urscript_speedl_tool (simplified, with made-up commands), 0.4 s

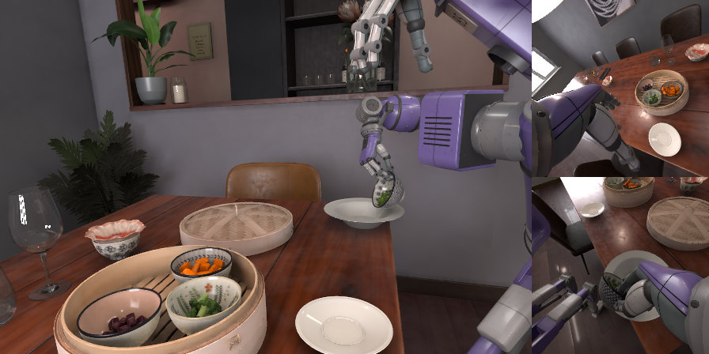R 361 226 961, 58 77 -25, -78 45 -43, 0, tips 15 41 123, 24 54 125, 7 54 125, -10 43 55. L 169 -43 452, 0 100 0, 91 0 42, 96, tips 15 12 123, 21 -106 124, 4 -106 125, -13 -107 122. Camera 1126, -1 22 98, 100 5 0

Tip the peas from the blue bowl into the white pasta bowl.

right: speedl(in_tool([0.020, 0.041, -0.015, 0.30, 0.48, 0.40]), a=5)
right: rq_move(255)
right: set_thumb([0.000, 0.000, 0.000])
right: set_index([0.000, 0.000, 0.000])
right: set_middle([0.000, 0.000, 0.000])
right: set_ring([0.000, 0.000, 0.000])
left: speedl(in_tool([0.000, 0.000, 0.000, 0.00, 0.00, 0.00]), a=5)
left: rq_move(0)
left: set_thumb([0.000, 0.000, 0.000])
left: set_index([0.000, 0.000, 0.000])
left: set_middle([0.000, 0.000, 0.000])
left: set_ring([0.000, 0.000, 0.000])
